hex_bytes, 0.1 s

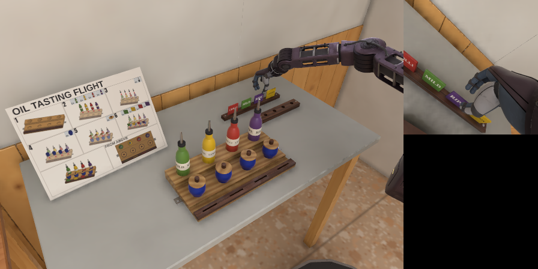R 247 685 1064, 1 100 -1, -55 1 83, 26, tips 13 20 104, 20 58 105, 5 58 105, -8 34 56, -18 33 50. Base. Camera 766, 0 66 75, 100 0 0

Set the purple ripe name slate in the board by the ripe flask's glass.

800800800800800800AF3800800800800800800800800800800800800800800800800800800
